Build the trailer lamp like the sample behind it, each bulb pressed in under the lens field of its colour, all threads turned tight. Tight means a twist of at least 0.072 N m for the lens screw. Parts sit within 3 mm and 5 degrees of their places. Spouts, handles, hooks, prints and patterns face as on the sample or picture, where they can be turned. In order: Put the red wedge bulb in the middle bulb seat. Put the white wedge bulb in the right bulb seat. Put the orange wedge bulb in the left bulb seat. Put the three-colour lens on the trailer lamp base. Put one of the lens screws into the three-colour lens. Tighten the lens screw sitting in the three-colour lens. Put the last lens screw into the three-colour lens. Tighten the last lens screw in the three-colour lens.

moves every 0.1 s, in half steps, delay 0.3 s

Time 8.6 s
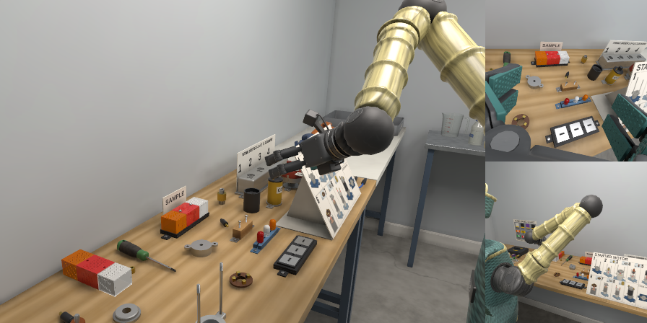C518 R531568457450551570582501557112e614484509

hold
R500496500
R500486500e500486500
R499472498e497472499
R501460497e500460500
R501452497e504456499
R500448500e507454500
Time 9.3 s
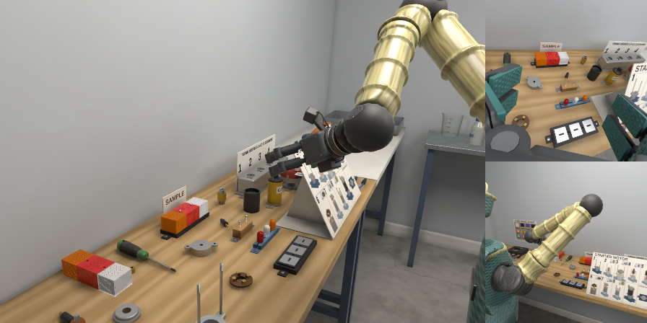C518 R531566457450551570582501557112e614483509

R500454500e503456501
R500458500e500458500
R499456498e500458500
R499456498e500458500
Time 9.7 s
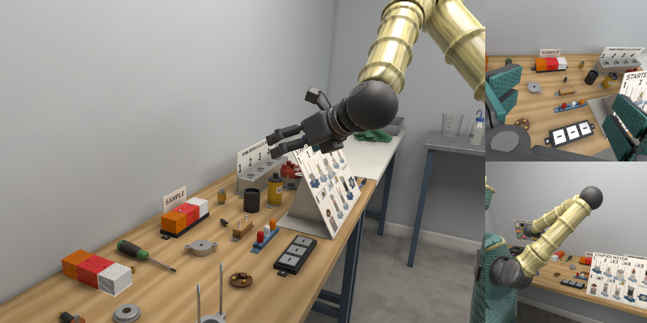C518 R531556457450551570582501557112e615473509

R500460500e497458499
R500460500e497458499
R499456498e500458500
R499458498e500458500
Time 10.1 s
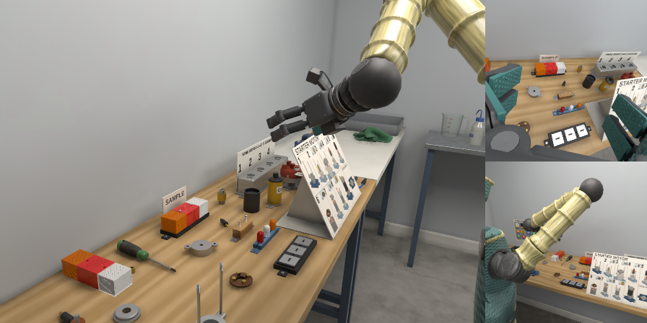C518 R531546457450551570582501557112e615464509

R502460499e499458498
R502466499e494460499
R499476498e491470501
hold
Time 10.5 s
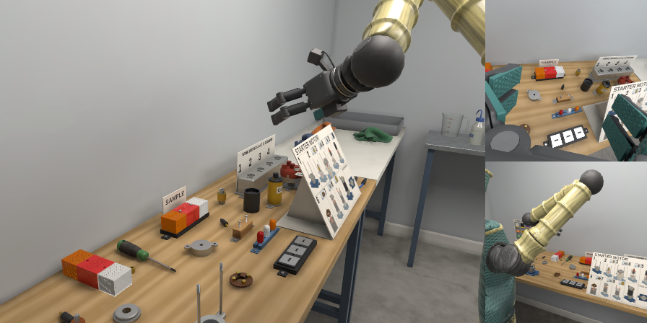C518 R530537457450551570582501557112e615455509

hold
hold
hold
hold
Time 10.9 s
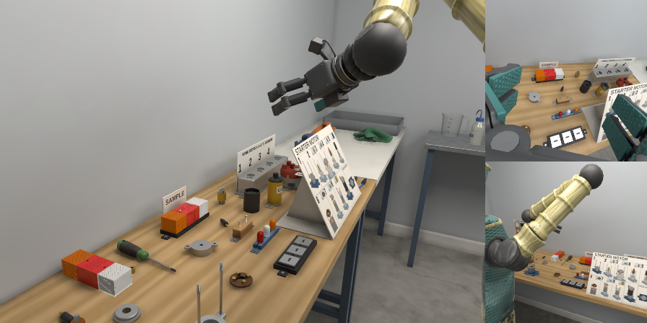C518 R530533457450551570582501557112e614449509

R488520510499496498500
R475544524498492497500
R466562536498490497500
R464574540498488497500
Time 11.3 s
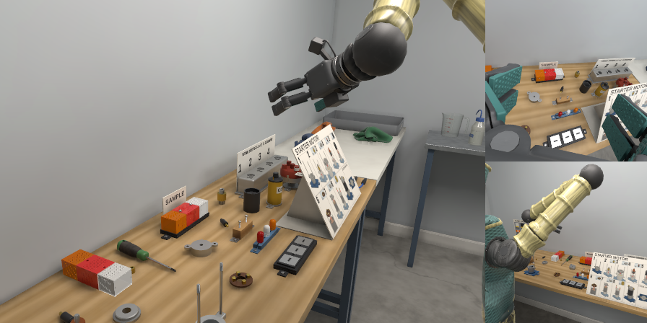C518 R530534457450551570582501558112e614449509

R471582543497484495500
R477588546495482496500
R485590550494482494500
R493594552494484494500
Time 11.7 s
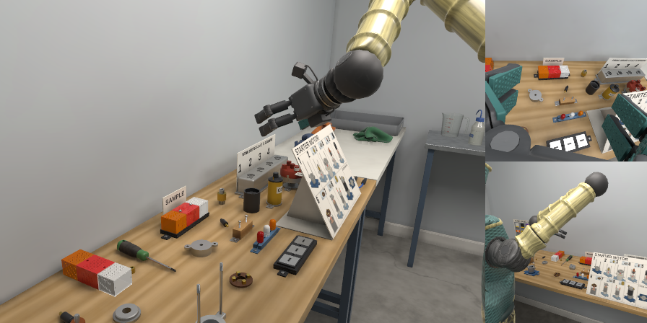C518 R523548465447554565577500564112e612458515

R504594550495482496500
R513594546497482495500
R521594543496482493500
R528596539494482494500
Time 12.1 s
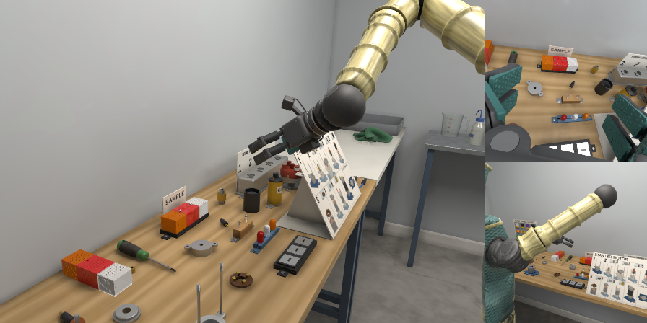C518 R520568476442559556569499573112e616472525

R536594534494484494500
R545592528496484493500
R549586520497484495500
R551578512495486496500
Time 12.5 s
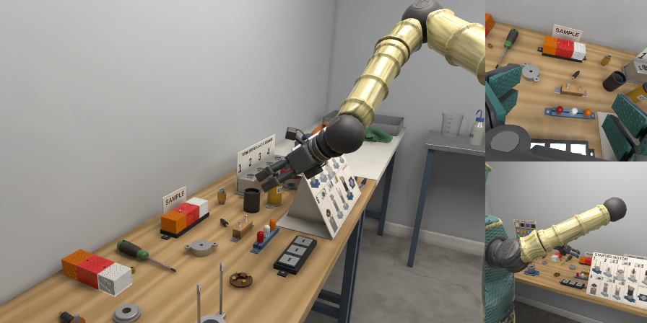C518 R525589486437563546558499581112e627486534

R547568505495488496500
R538552504498490497500
R522528500
R508508497499498498500
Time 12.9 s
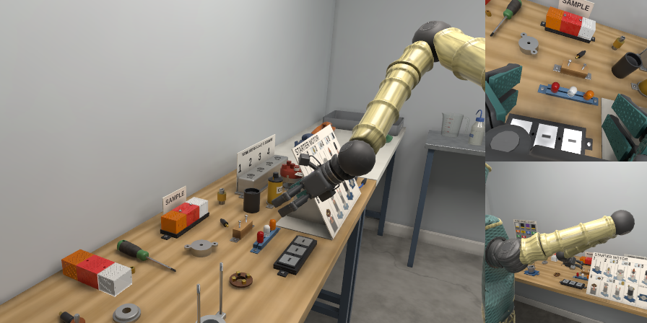C518 R535607490435567537549500587112e639499540

hold
hold
hold
hold
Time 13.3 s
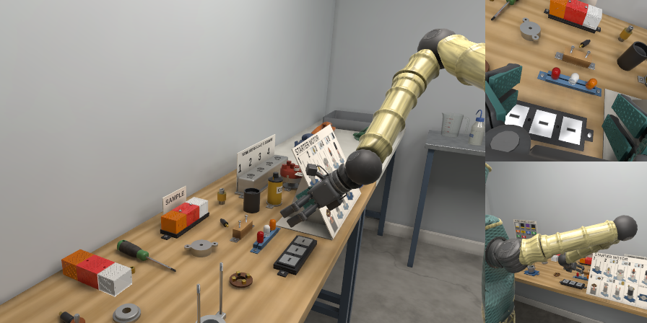C518 R539613490435568533546500589112e645504542

R482508505500500500485
R462518508500500500462
R447526511
R442528514500500500460
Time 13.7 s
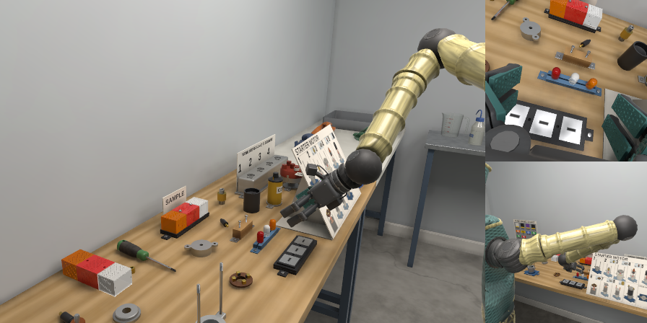C518 R539613490435568533546500589112e645504542

R441528515500500500479
R442528514500500500474
R447526511
R458520508e452504488
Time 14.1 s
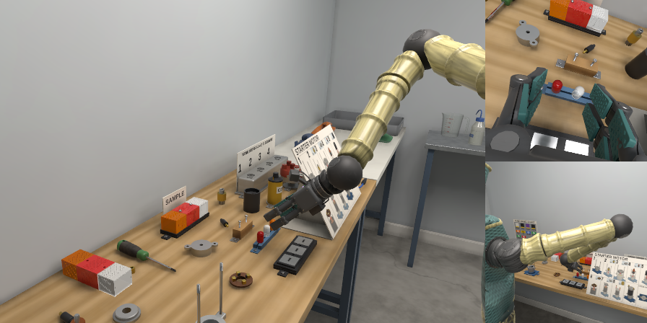C518 R527618493435568533546500589052e634505541

R477510505e471498493
R493502500e488498496
Re500500500
hold
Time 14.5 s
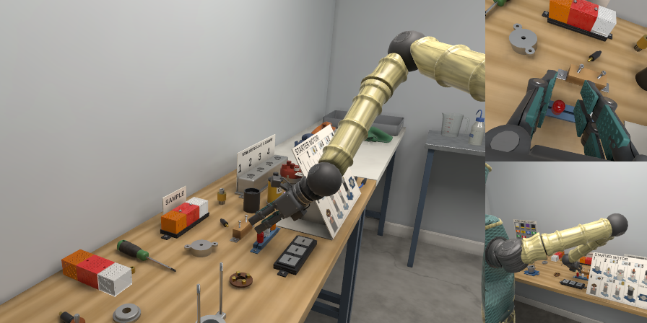C518 R517624496435568534546500589036e622507539

R500502500
R499512498
R501522497
R501528497
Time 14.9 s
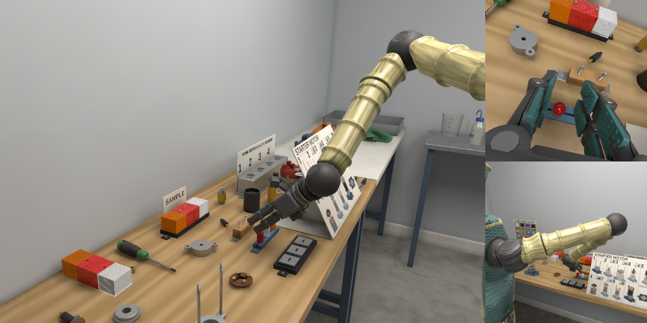C518 R516624496435568533546500589036e621506538

R499528498500502500500
R500524500
R500514500
R502506499
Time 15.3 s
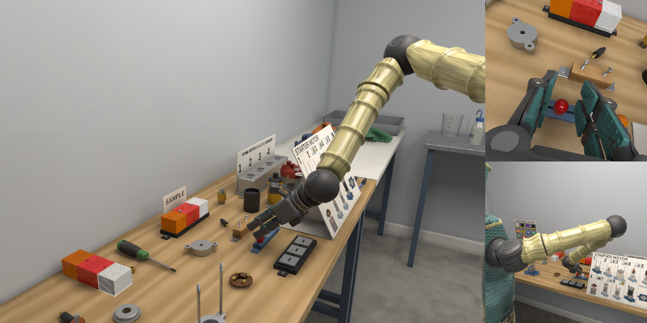C518 R516629496435568534546500589036e619509539

hold
hold
R499500498502500499480
hold
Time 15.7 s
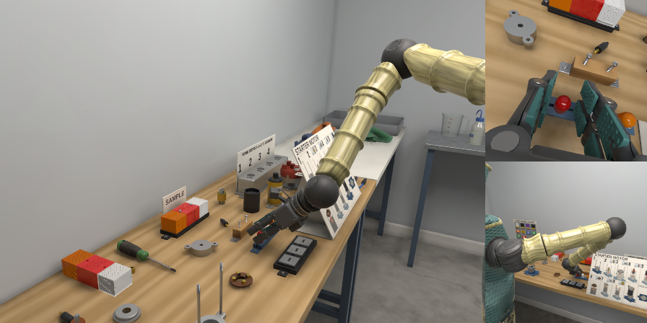C518 R517632496435568534547500588036e618512539

hold
R500498500
hold
R499500498500500500495
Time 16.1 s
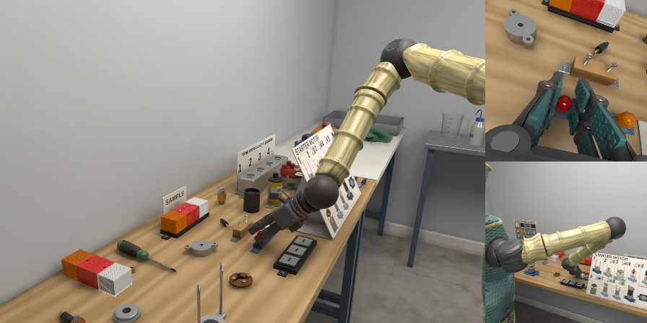C518 R516632495436568534547499588019e617512538

R499500498
hold
hold
R502482499500500500490
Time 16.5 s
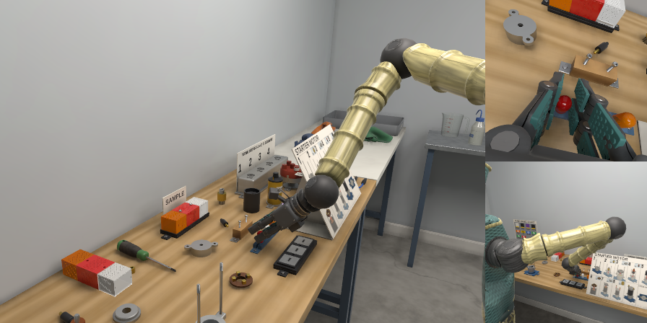C518 R516632495436568534547499588019e617512538

R502466499
R508458495
R520458487
R539464479
R557474474
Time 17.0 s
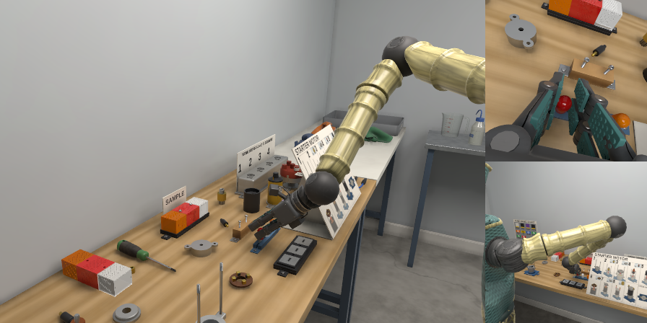C518 R517628496436568534547500588018e619510539

R572486467
R579498463
R568512465
R552522473
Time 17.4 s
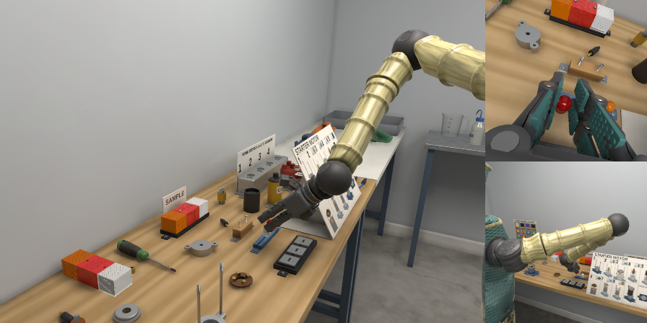C518 R525621492436568534547499588018e627506540

R531528485
R514528493
R503516498
hold
